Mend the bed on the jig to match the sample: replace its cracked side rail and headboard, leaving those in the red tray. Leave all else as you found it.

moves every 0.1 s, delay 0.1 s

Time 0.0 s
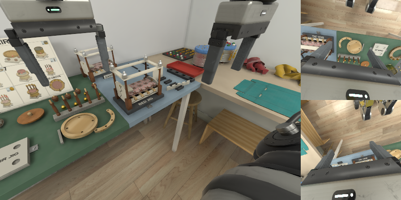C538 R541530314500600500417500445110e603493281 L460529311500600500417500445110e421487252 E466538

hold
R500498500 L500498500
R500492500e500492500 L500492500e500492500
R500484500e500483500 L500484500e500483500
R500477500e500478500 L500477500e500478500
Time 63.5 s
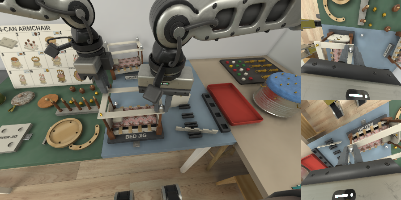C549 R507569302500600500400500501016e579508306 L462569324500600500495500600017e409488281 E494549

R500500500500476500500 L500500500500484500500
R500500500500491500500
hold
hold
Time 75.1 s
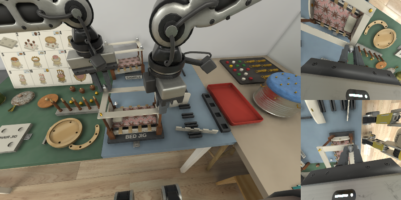C549 R507568303500600500532500405016e569478292 L462568324500600500408500462016e400510287 E494549

R500500500500445500500 L500500500500445500500e502492499
R500500500500444500500 L500500500500445500500
R500500500500445500500 L500500500500445500500
R500500500500445500500e506513507 L500500500500444500500
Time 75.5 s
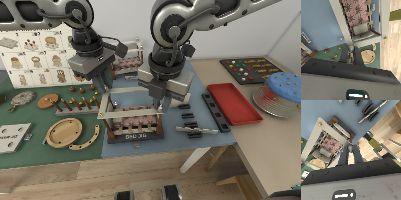C549 R506569303500600500591500460016e573486297 L462569324500600500466500406016e401507286 E494549

R500500500500445500500 L500500500500444500500
R500500500500445500500 L500500500500445500500e503490498
R500500500500444500500 L500500500500445500500
R500500500500444500500 L500500500500444500500
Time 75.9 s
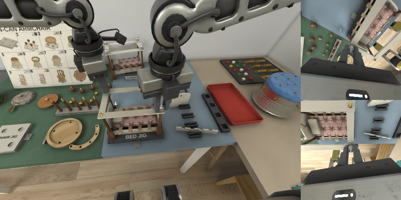C549 R507568303500600500592500540016e575492300 L462569324500600500546500411016e401504285 E494549

R500500500500445500500e503512505 L500500500500444500500
R500500500500445500500 L500500500500445500500
R500500500500445500500 L500500500500445500500e505489498
R500500500500445500500 L500500500500445500500
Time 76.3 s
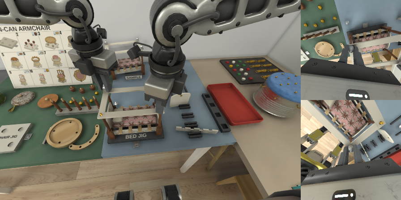C549 R507568303500600500531500595016e577498302 L462568324500600500597500475016e402501285 E494549

R500500500500444500500e502508503 L500500500500444501500
R500500500500444500500 L500500500500444501500
R500500500500445500500 L500500500500445500500
R500500500500445500500 L500500500500445500500e506488497
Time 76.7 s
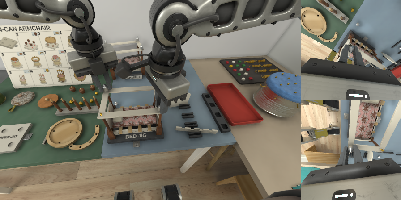C549 R507568303500600500451500587016e578502304 L462568324500600500583500556016e405496284 E494549

R500500500500444500500 L500500500500445500500
R500500500500444500500e501507502 L500500500500444500500
R500500500500445500500 L500500500500444500500
R500500500500448500500 L500500500500452500500
